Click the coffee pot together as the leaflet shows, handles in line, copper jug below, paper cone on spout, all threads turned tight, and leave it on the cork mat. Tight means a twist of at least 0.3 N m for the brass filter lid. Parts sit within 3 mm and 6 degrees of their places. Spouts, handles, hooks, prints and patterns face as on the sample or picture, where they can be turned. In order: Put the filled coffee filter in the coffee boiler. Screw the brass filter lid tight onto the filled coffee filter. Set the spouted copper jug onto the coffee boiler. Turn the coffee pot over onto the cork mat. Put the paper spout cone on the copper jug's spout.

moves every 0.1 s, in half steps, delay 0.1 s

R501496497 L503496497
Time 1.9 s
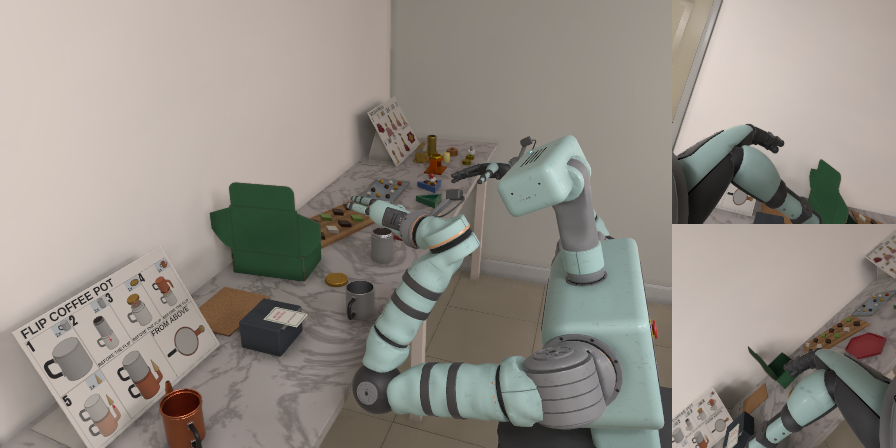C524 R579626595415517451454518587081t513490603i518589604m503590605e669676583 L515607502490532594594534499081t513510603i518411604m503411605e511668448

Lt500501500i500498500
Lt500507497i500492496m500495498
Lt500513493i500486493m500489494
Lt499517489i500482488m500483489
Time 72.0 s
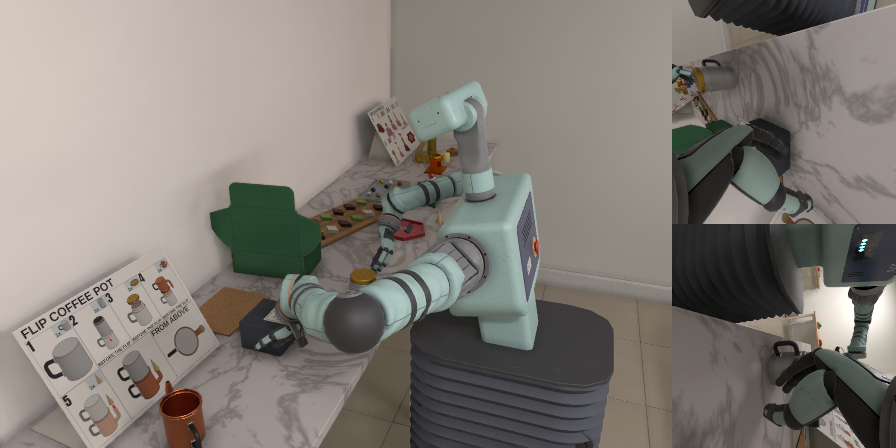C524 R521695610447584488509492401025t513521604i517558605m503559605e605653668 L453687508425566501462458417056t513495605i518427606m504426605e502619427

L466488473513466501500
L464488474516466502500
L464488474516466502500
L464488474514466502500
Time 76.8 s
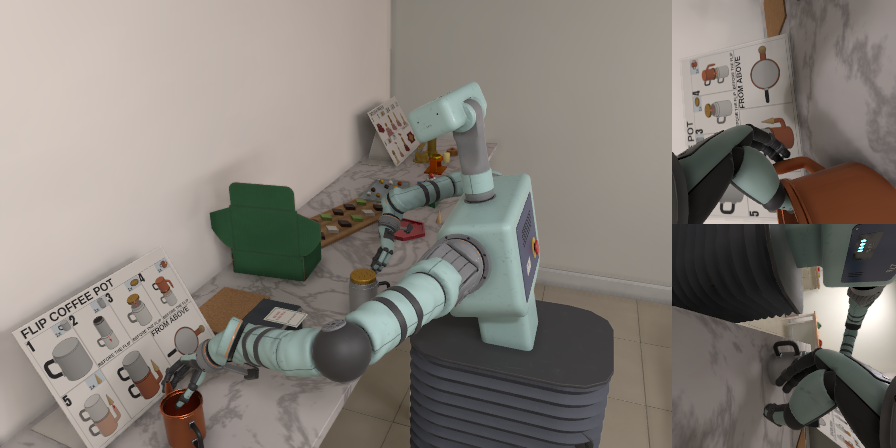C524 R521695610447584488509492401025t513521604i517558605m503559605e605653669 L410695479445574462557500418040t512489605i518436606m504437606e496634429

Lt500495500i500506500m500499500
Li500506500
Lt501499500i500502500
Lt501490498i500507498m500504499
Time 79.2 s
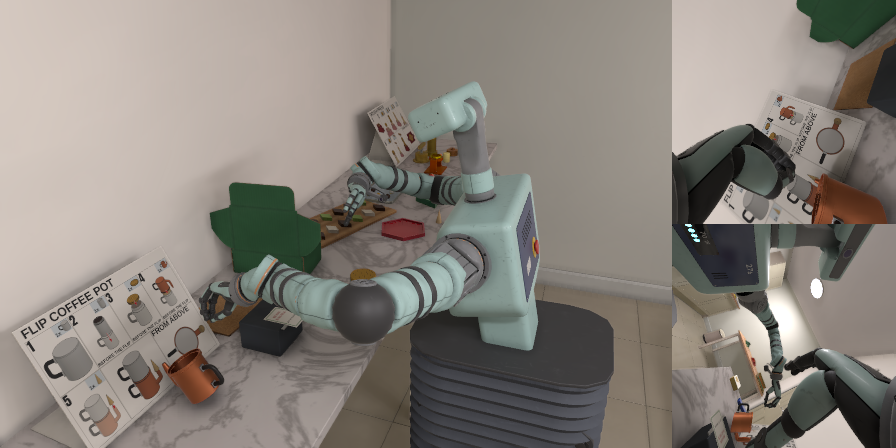C524 R501645588457565438507434426081t512486602i517590604m503593604e574660664 L430664502456590502568535436000t512466602i517455604m504452604e505614426

R504498498498500501500 Lt501498501i500503500m500504500
Lt500496501i500504500m500505500
R503498501 Lt500496500m500505500
R502498499 Lt501492497i500506498m500503499
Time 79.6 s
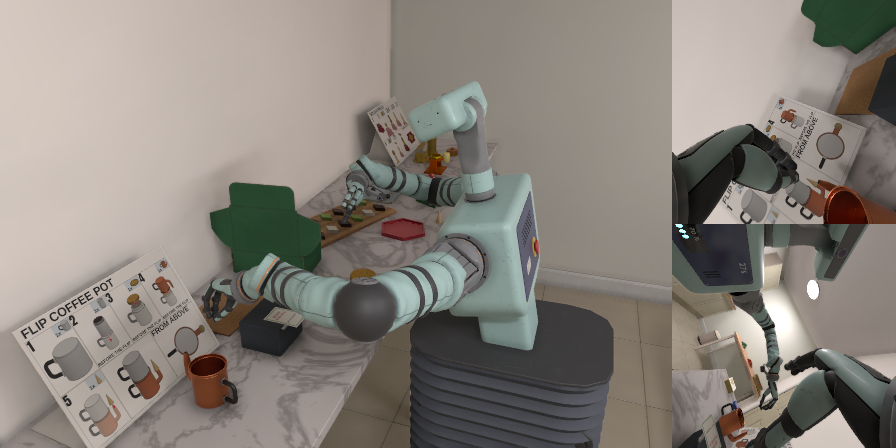C524 R501645588457565437507433426081t512486602i517590604m503593604e574660664 L430664503456590503568535436000t512466605i517456606m504456605e505615426

Lt502481492i499514494m500506497
Lt502483493i499512495
Lt502492498i500506498m500502500
Lt502498499i501503499m500499500
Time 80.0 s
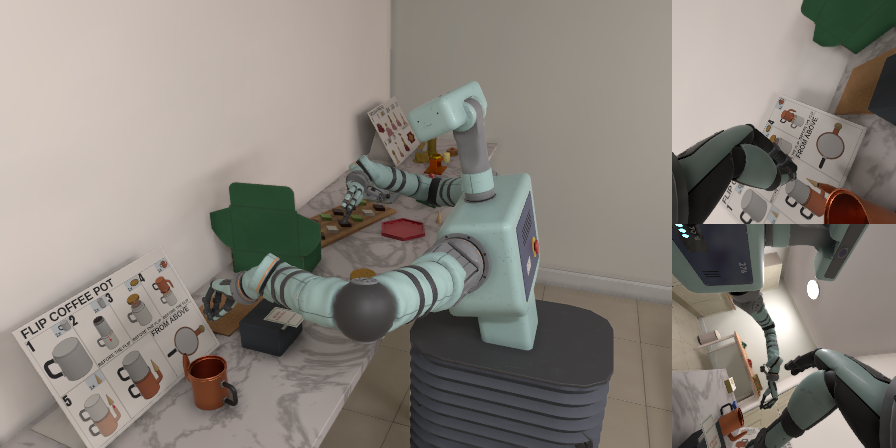C524 R501645588457565437507433426081t512486602i517590604m503593604e574661664 L430664503456590503568535436000t511462604i518458605m503458604e505615426

Lt501499499
Li500502499m500501500
Lt501497499i500503499
L495502498495496498500t500501500i500499500m500498501
L482514495484492494500t500514502i501486503m500485502
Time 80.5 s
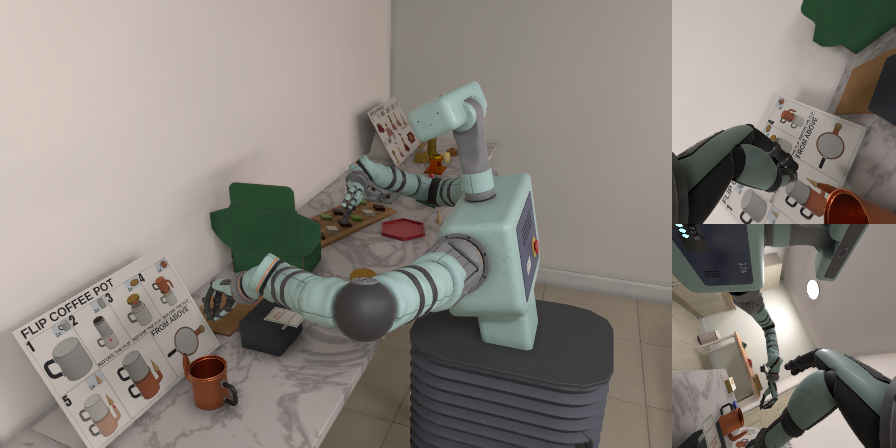C524 R501645588457565437507433426081t512486602i517591604m503593604e574660664 L429664502457590501569534436000t512464604i519457606m503458605e504616426

L469530499476490491500t500528501i500472501m499476501
L461544506475488489500t500529500i500472500m500476500
L461544515475486487500i499481498m501484499
L466536517473484488500t501509499i499491498m501489499
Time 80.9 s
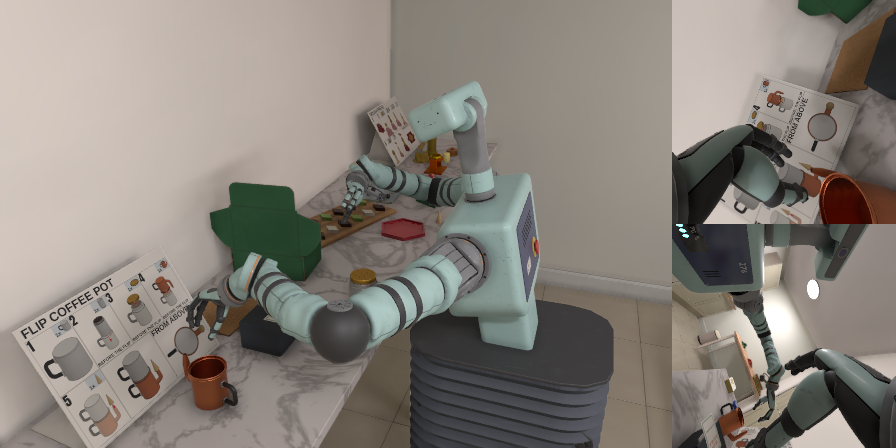C524 R501645588457565437507433426081t512486602i517591604m503593604e574660664 L421673503466592481577515438049t512492605i519429607m503432606e493630433

L473526519474484492500
L478518519477486493500i499499499
R504496500 L486518513484490494500
L493524503
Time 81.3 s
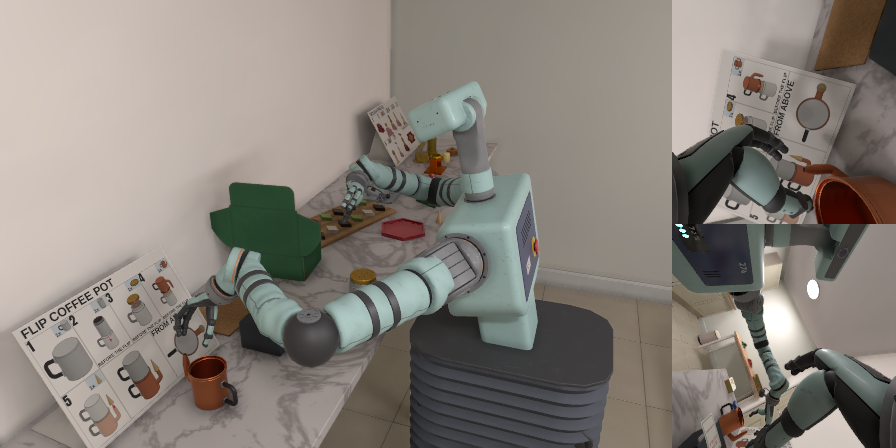C524 R501645588457565437507433426081t512486602i517591604m503593604e574660664 L416679506475590463583500445057t513495605i518426605m504426606e483638444

L498518496498500501500
hold
L502498499
hold
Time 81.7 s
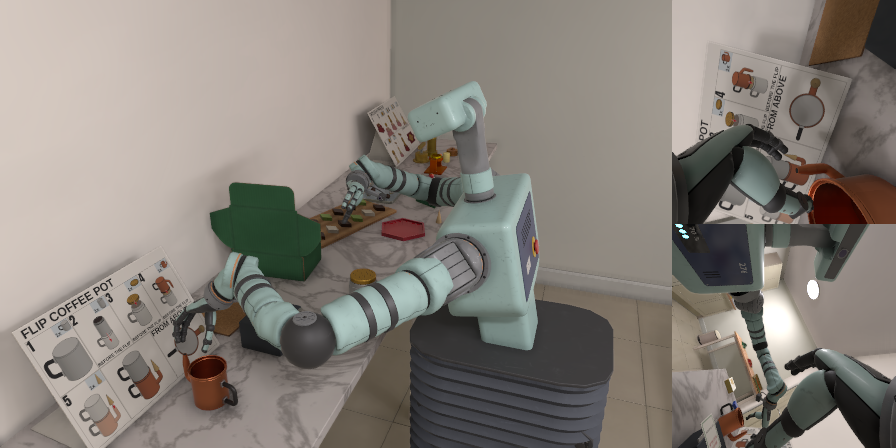C524 R501645588457565437507433426081t512486602i517591604m503593604e574660664 L416682505475589462583500445057t513496605i518426605m504426606e483639444

hold
L501506497
L500518496
L498528495
L497534493
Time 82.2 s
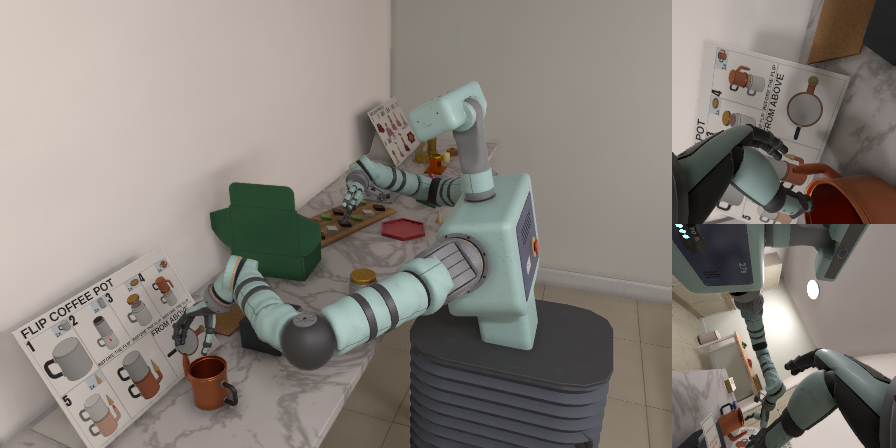C524 R501645588457565437507433426081t512486602i517591604m503593604e574660664 L415685505475589462583500445057t513496605i518426605m504426606e483641444

L497534493
L497530493
L499526494
L500518496
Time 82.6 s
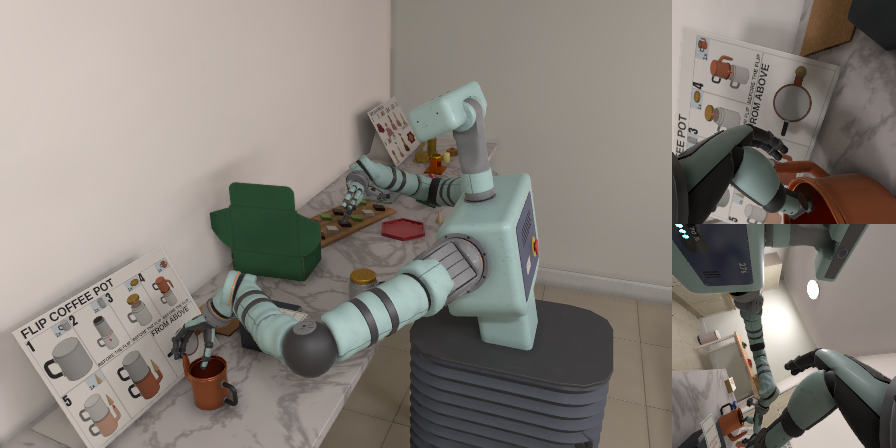C524 R501645588457565437507433426081t512486602i517591604m503593604e574660664 L414693503475589462583500445057t513496605i518426605m504426606e484645444

L501510497
hold
hold
Lt500497500i500503500m500503500
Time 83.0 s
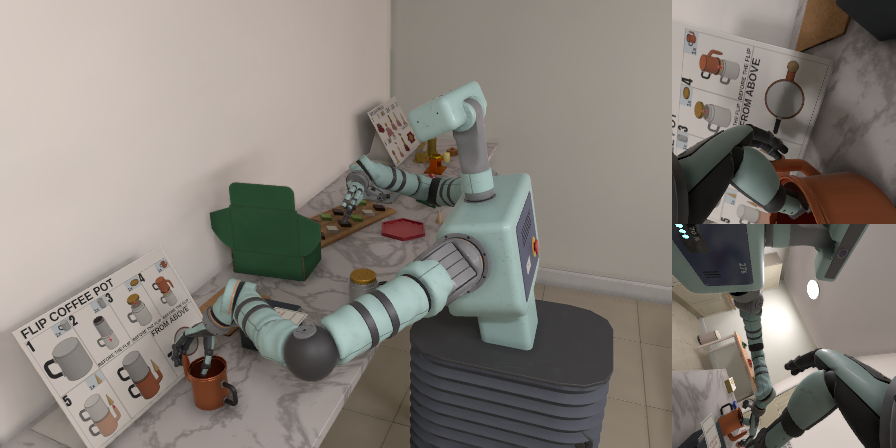C524 R501645588457565437507433426081t512486602i517591604m503593604e574660664 L414695503475589462583500445057t513495605i518426605m504426606e484646444

Lt500495500i500505500m500505500
Li500505500m500505500
Lt500495500i500505500m500505500
Lt500496500i500505500m500505500
Lt500496500i500505500m500505500
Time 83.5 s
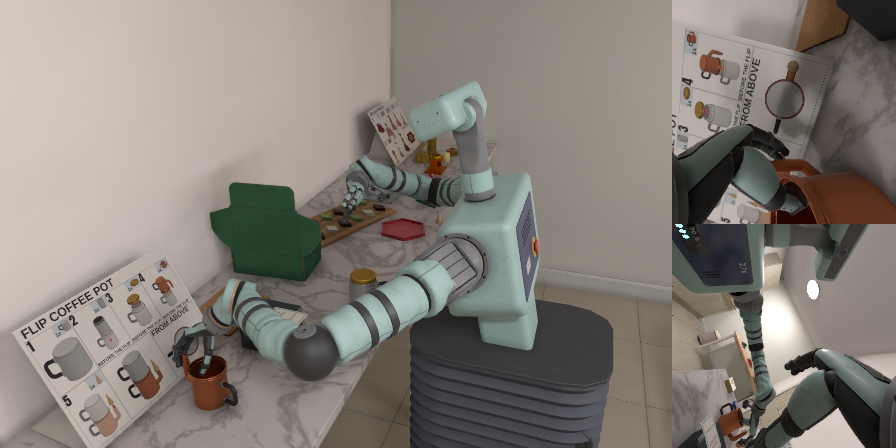C524 R501645588457565437507433426081t512486602i517591604m503593604e574660664 L414695503475589462583500445045t513490605i518432605m504432606e484646444

Lt500496500i500505500m500506500
Lt500496500i500505500m500506500
Lt500496500i500505500m500506500
Lt500496500i500505500m500501500
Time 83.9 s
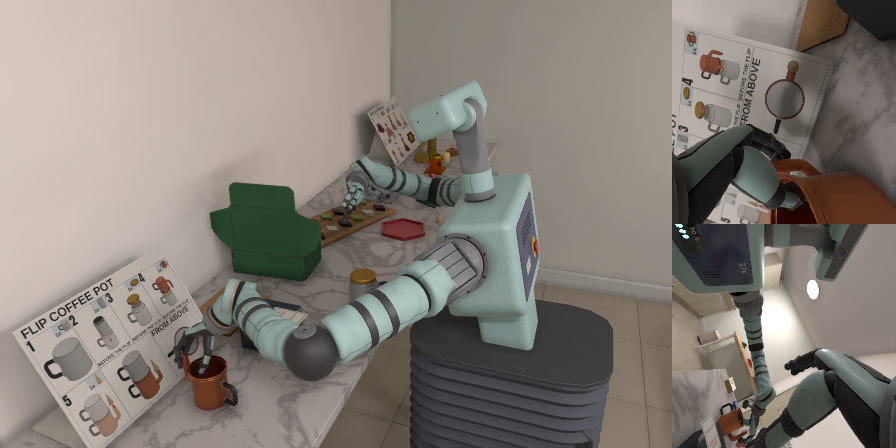C524 R501645588457565437507433426081t512486602i517591604m503593604e574660664 L414695503475589462583500445035t513486605i518438605m504438606e484645444

Lt500499500i500501500m500501499
Lt500489498i500506498m500505498
Lt501479495i500512497m500508497
Lt501480495
Li499512497m500508498
hold
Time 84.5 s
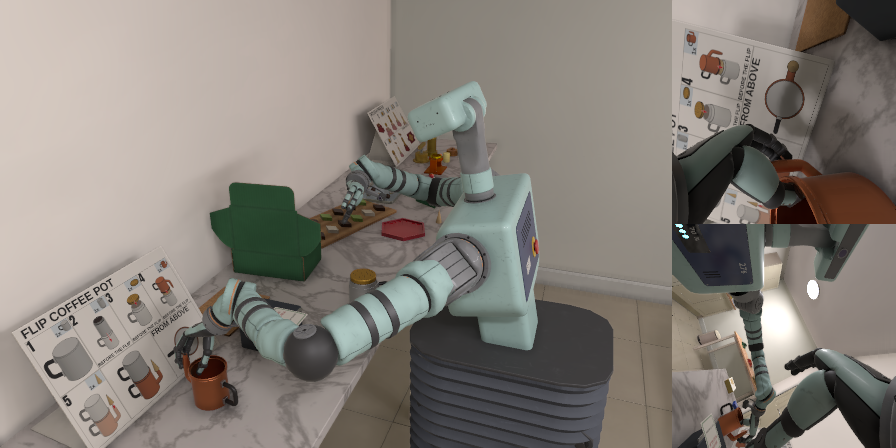C524 R501645588457565437507433426081t512486602i517591604m503593604e574660664 L414695503475589462583500445030t513483604i518441605m503440605e484646444

Lt502481496
hold
hold
R501498502489502494500e500526489 L503478501
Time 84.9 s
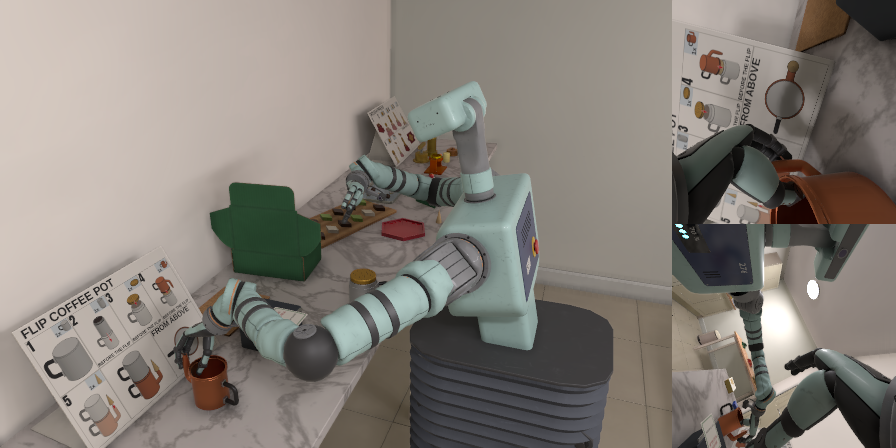C524 R501645588457565437507433426081t512486602i517591604m503593604e574660664 L414695503475589462583500445030t513483604i518441605m503440605e484645444

R499498503475504487500e502550479 L503458501502500499500
R498496501469506485500 L511446506507500497500
R497496499469508485500e504554474 L523438512514498492500t499478494i500514497m501508498
R495496498469508485500e502560464 L538444520522498486500t499476493i500515496m501509497
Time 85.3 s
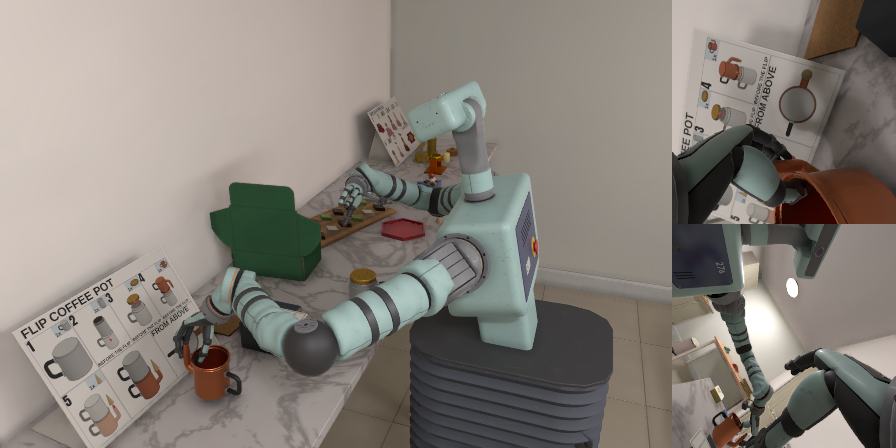C524 R500645588460555426496419442081t512486602i517591604m503593604e576671660 L416685504478592467584501445030t515483605i518441605m503441605e484640442

R495496498467506484500e500560461 L547456527529496481500t499473491i499517495m501510497
R495496498467506484500e502556460 L547464532530496480500
R493498499469508485500 L542468536530496480500
R493496499469508485500 L539466537530496478500
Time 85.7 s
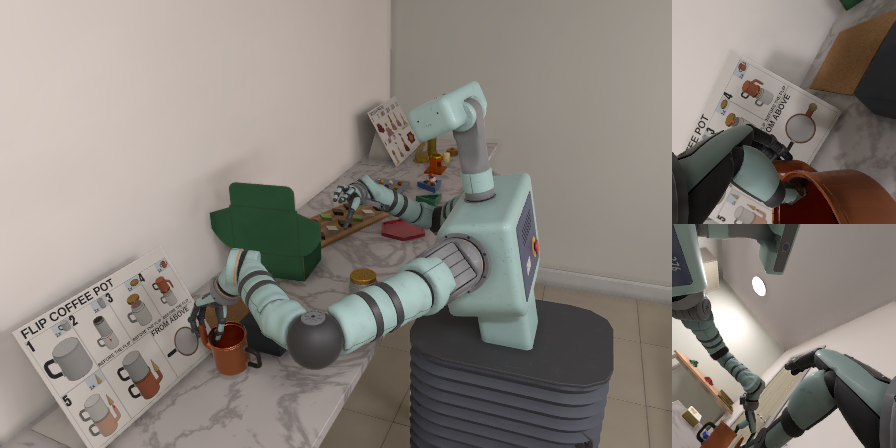C524 R498644587462540417483408464081t512486602i517591604m503593604e577683652 L426678512492599488585501448028t514483605i518442605m503441606e486636439

R495496498469506485500 L536466541530496478500
R495498494475504487500 L534466546530496480500
R495498489482504493500 L531464550530496480500
R497498493489502496500 L529462555530496478500
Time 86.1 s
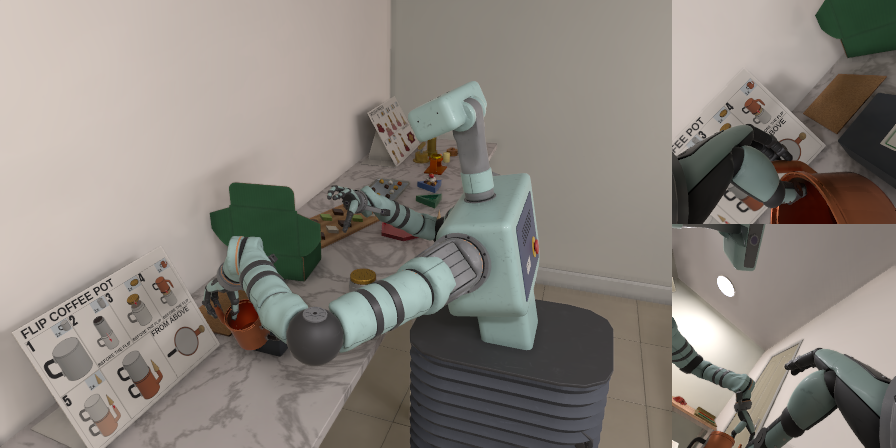C524 R496643586462527411473405483081t512486602i517591604m503593604e578689647 L433671522507599511587500450029t513483605i518442605m503441606e486635440

L529460559530494478500
L527460565530494478500
R504498500 L528460568530494480500
L532460567530494480500
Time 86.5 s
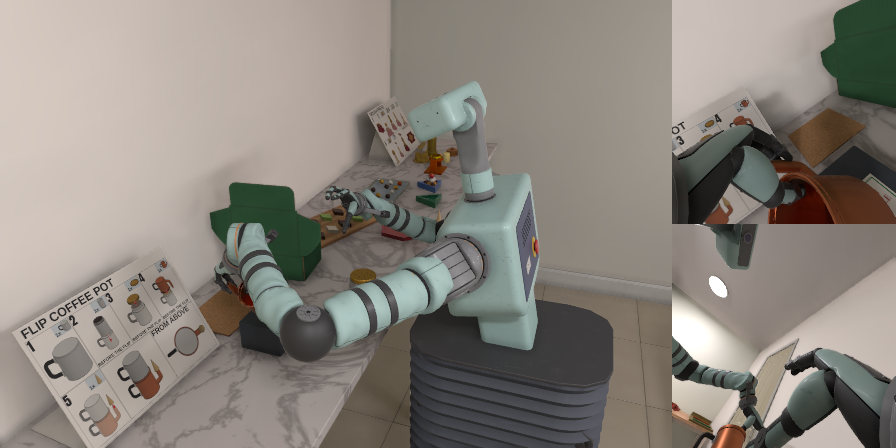C524 R496644585462526411472405484081t512486602i517591604m503593604e578689646 L439663537521592534589497454028t512482604i518443605m503440606e482636445

L537462564530494480500
L542466560531494482500m501512496
L549470555531494482500
L552476549531494482500
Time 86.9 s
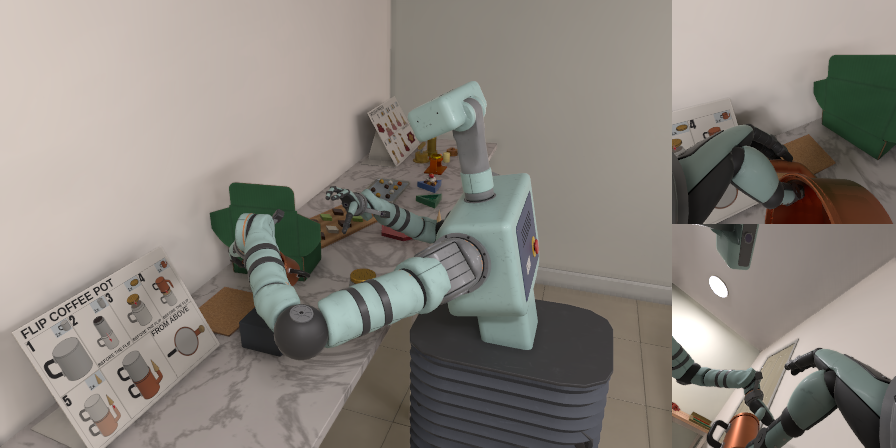C524 R496644585462526411472405484081t512486602i517591604m503593604e578689646 L448656552531577555590494457028t510482604i518444605m502440606e480639449

L557480545531494482500
L560482541532496483500t506474492i499513496
L564484539532496483500
L566490536532496483500
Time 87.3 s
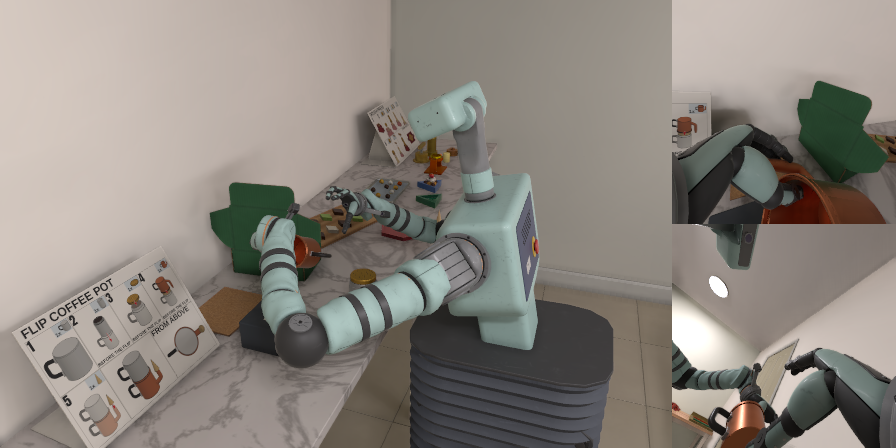C524 R496644585462526411472405484081t512486602i517591604m503593604e578689646 L461652562537558573591493459028t510482604i518444605m502439606e480645450

L564492531534498483500
L551494521534498483500
L535496515532498483500
L520498506528498485500t507474491m502513495
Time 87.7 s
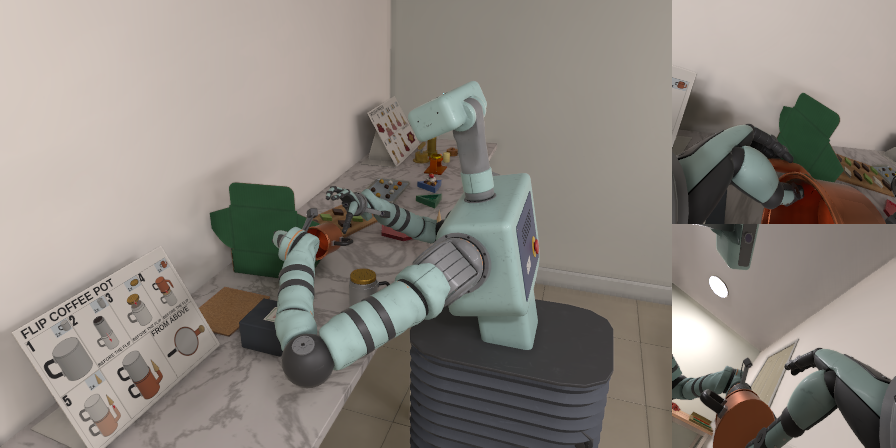C524 R496644585462526411472405484081t512486602i517591604m503593604e578689646 L472651568541533585591493459028t510482604i518445605m502439606e483658451

L506500499525498487500
L502498499516500491500
hold
Lt508474492
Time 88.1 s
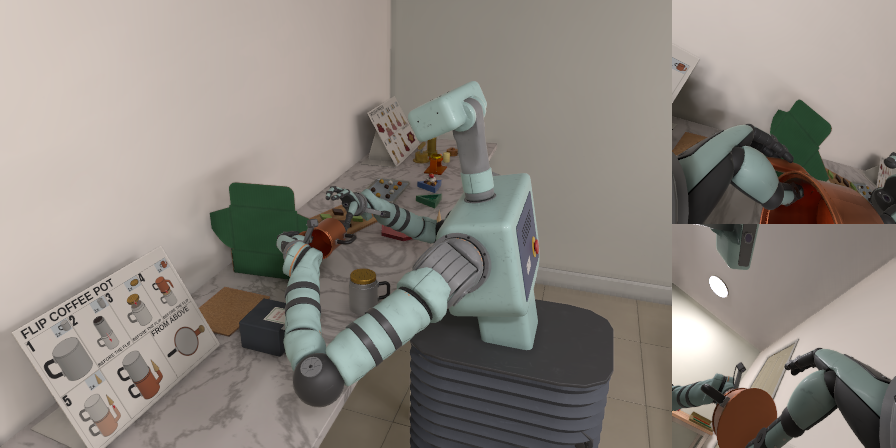C524 R496644585462526411472405484081t512486602i517591604m503593604e578689646 L473651568542520588591492458028t510482604i518444605m503439606e486665451

hold
hold
hold
Lt508474492
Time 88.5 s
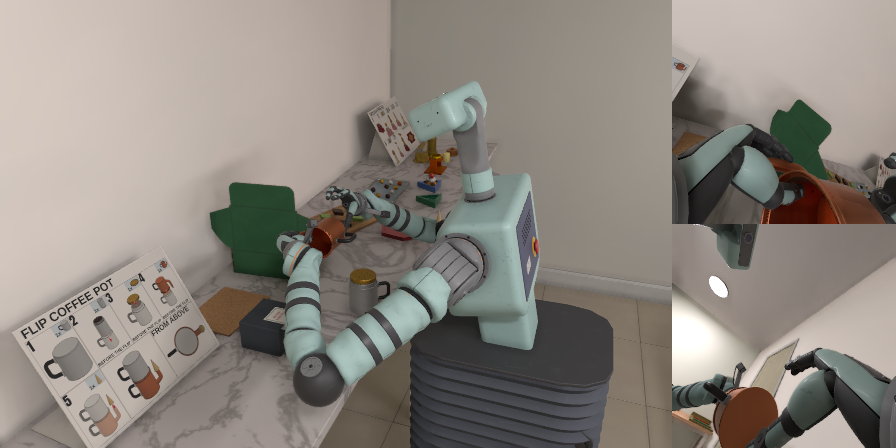C524 R496644585462526411472405484081t512486602i517591604m503593604e578689646 L473651568542520588591492458028t511482604i518444605m503439605e486665451

R504496500 L504496498
hold
hold
hold
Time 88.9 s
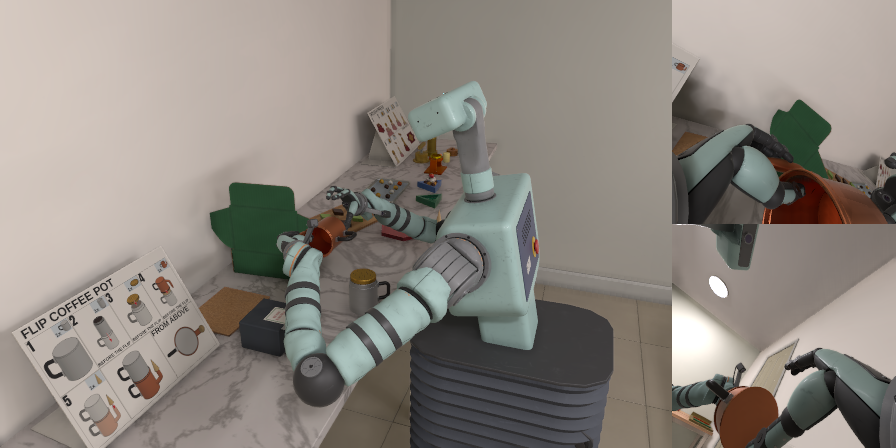C524 R496644586462526411472405484081t512486602i517591604m503593604e579689646 L473651568542520588591492458028t512482604i518444605m503439605e486665451

R503504501487504495500
R505512502474506490500
R508518503467506486500e528550446
R508522503467506486500e531552436
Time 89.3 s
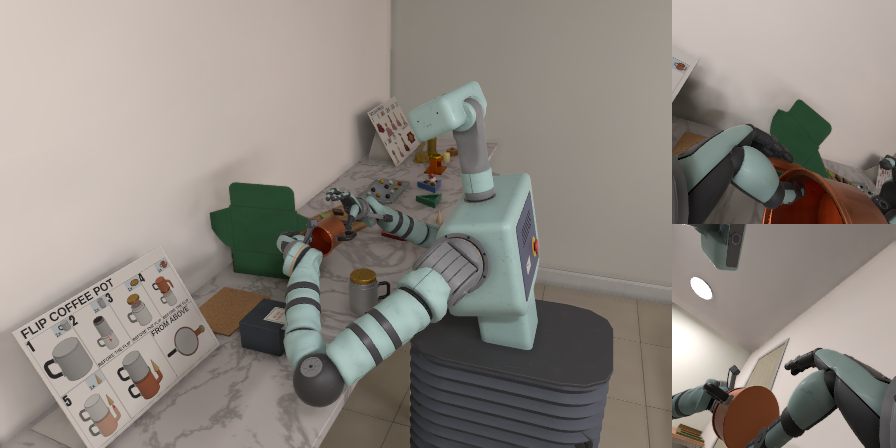C524 R497646586461514409465406501081t512486602i517591604m503593604e583696639 L473651568542520588591492458028t512482604i518444605m503439605e486665451

R508524503467506486500 Lt508474492m501513496
R507526501467506486500
R502520495475506487500
R500514489483504492500
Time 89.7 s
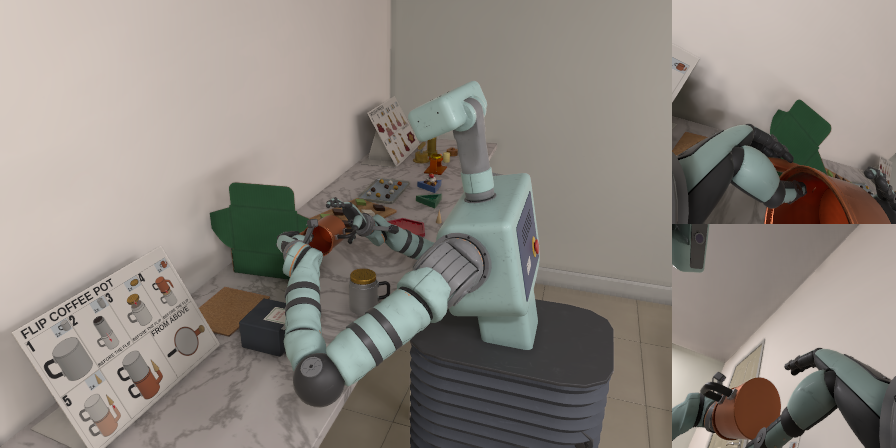C524 R497651586457497410456413524081t512486602i517591604m503593604e590704627 L473651568542520588591492458027t515482604i518444605m503440605e486665451

R501506493492502497500
hold
Lt504474491
R502496499500500500500
hold
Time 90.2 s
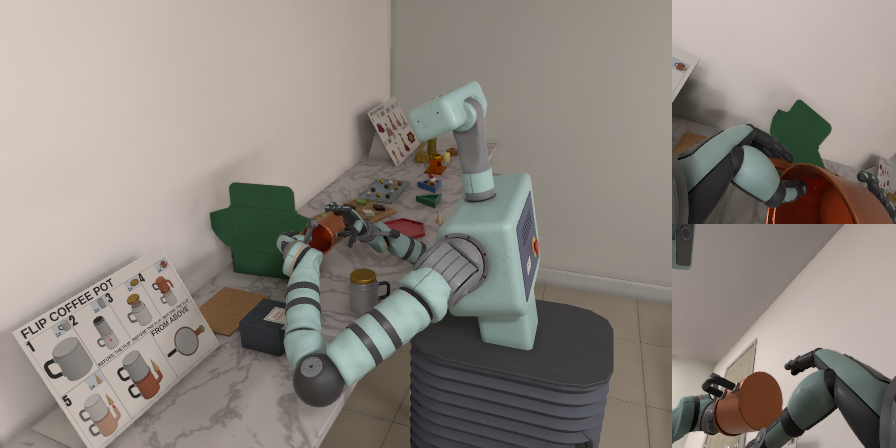C524 R497652585456494410455415527081t512486602i517591604m503593604e591705625 L473651568542520588591492458027t515482604i518444605m503440605e486665451

R501496497497500499500
R495492489492496493500
R489490476488494488500
R485490467491496491500
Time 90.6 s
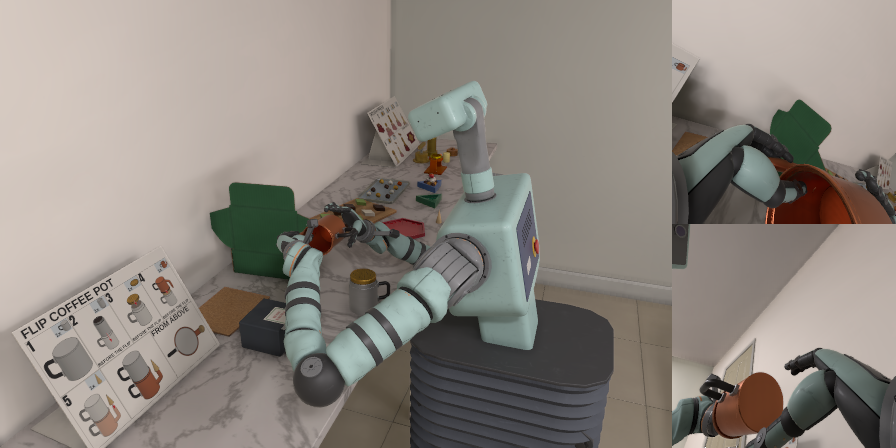C524 R496651583457493410451418530081t512486602i517591604m503593604e589705625 L473651568542520588591492458027t515482604i518444605m502440605e486665451

R484490463 Lt503474492m502513496
R488492468499500498500
R492494477
R497496488
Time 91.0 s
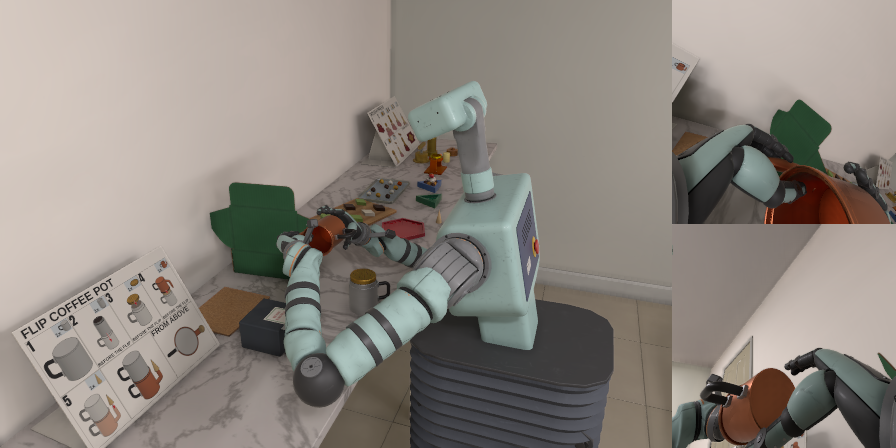C524 R492650576458491410448421532081t512486602i517591604m503593604e585705623 L473651568542520588591492458027t513482604i518444605m503439605e486665451

hold
hold
Rt500504501i500496501m500497501
Rt500506503i500494502m500495502
Ri500494501
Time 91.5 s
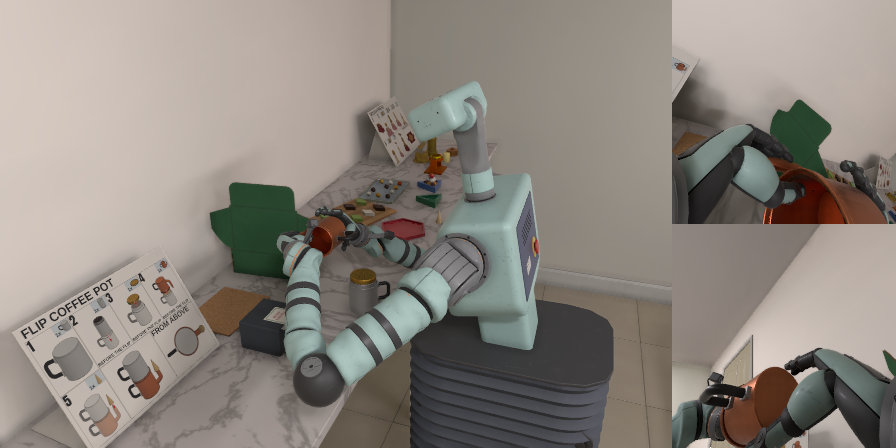C524 R492650575458491410448421532081t512488602i517587605m503592604e584705623 L473651568542520588591492458028t512482604i518444605m503439605e486665451

Ri500497500m500496501
Rt500504501i501502499m500495500 Lt507474491
Rt500501501i501505499
Rm500495500
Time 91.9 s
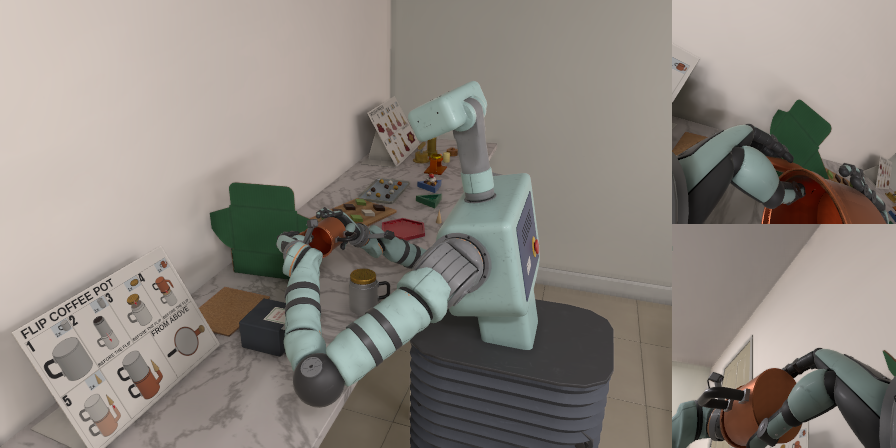C524 R492650575458491410448421532081t512491603i518582606m503586605e584705623 L473651568542520588591492458028t512482604i518444605m503439606e486665451

Ri500504499m500495500
Rm500495500
Rm500495500
Rm500495500
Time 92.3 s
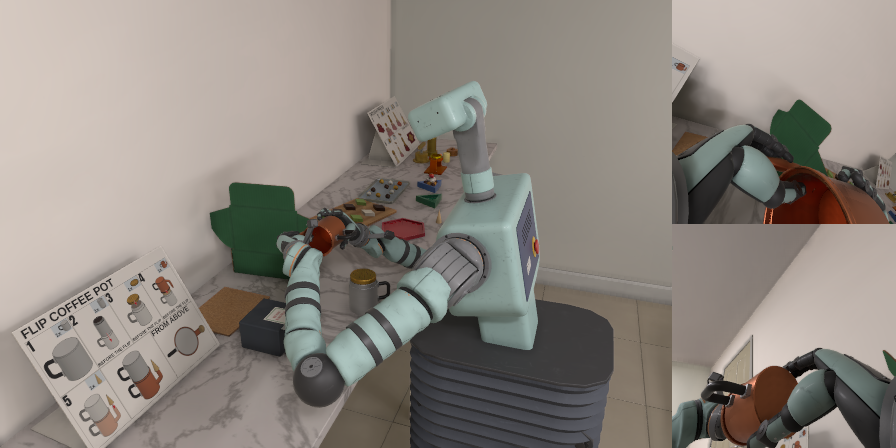C524 R492650575458491410448421532079t512491604i518586605m503580605e584705623 L473651568542520588591492458027t513482604i519444605m503439606e486665451

Rt500508502i500497501m500499500
Rt500519503i500490502m500496500
Rt501529503i499483503m500492500
Rt500528501i499484502m500488499
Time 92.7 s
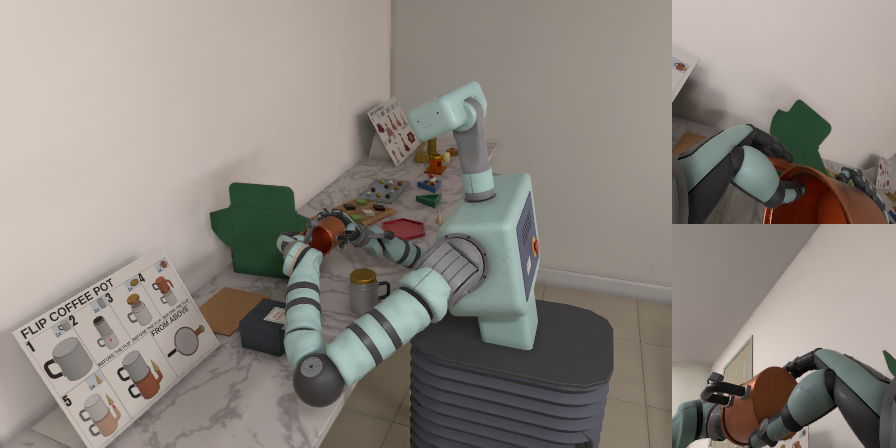C524 R492650575458491410448421532073t513496605i518583606m503580605e584705623 L473651568542520588591492458027t513482604i519444605m503439606e486665451

Rt500527500m501486499
Li498514495
Ri499485502
hold
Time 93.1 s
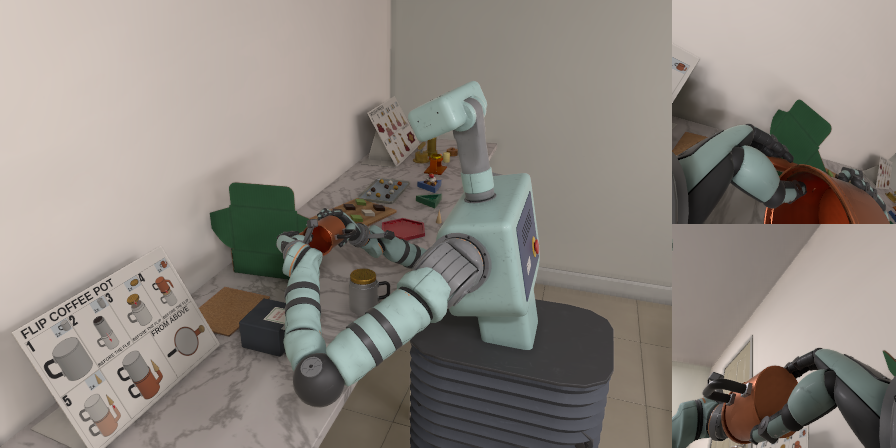C524 R492650575458491410448421532069t513499605i518581607m503580605e584705623 L473651568542520588591492458027t514482604i518444605m503439606e486665451

Lt504480495i499510497m501510497
L502496499t501493499i499503499m500504499
Lt500501500i500499500m500499500
Li500499500m500499500
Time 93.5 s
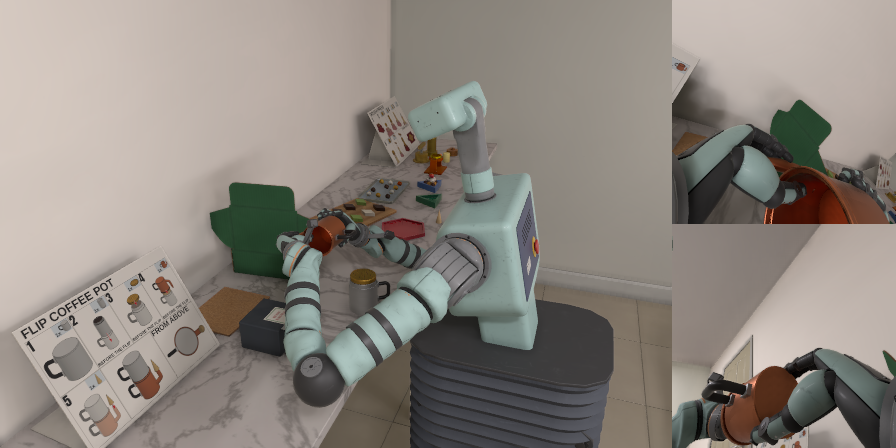C524 R492650575458491410448421532069t513498605i518581607m503579605e584705623 L473651568542520588591492458029t513483604i518444605m503439606e486665450

Lt501501500i500498500m500498500
Lt501502500i500498500m500498500
Lt501505500i500493500m501495500
L501496497t500503500i500495500m501497499
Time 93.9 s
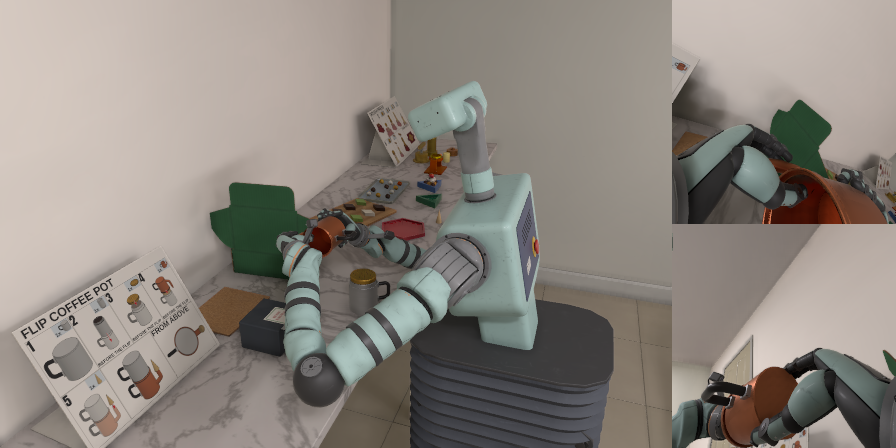C524 R492650575458491410448421532069t512497605i518580607m503579605e584705623 L473650568543520588591491458036t514486604i518440605m503434606e486665450

L495494485t500506500i500491500m501492499
L488494468t499510500i499487500m500487499
L482492449t499514500i499483500m500485499
R504496498503500501500 L481498438498498501500t500517500i500482500m500485500
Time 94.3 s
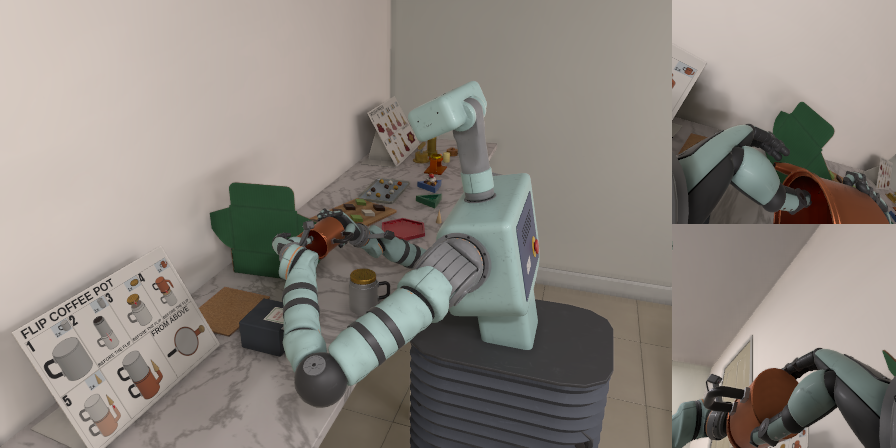C524 R492650575458492410448421532069t512497605i518580607m503579605e584705623 L470650561542520588591491458060t513496605i518425605m504421605e488658443

R502494499513494499500i499488501 L506528454498494501500t500517497i500483497m500485498
R500492500523488498500 L537562479497490499500t500512497i500489497m500490499
R502492504530486498500 L554576498497490499500m500495499
R503492503531486497500 L559576504501492502500t500502499
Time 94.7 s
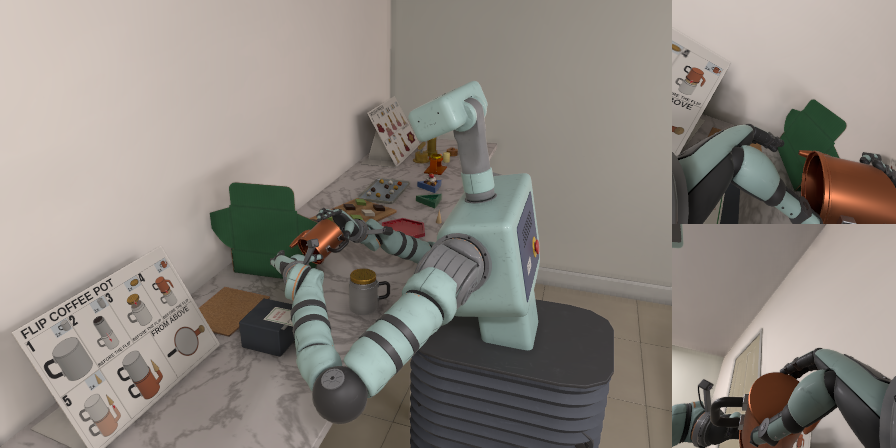C524 R492650575465507407445418515068t512498605i518578607m502579605e581697636 L475662555537521591593490464081t513513602i518411604m504407604e498667437

R505492498534484498500e472428580 L564572506504498505500
R509492496534484498500e471424572 L567572507509504505500
R511492495532484499500 L566572510509508505500
R512492492532484499500 L563572509507512506500
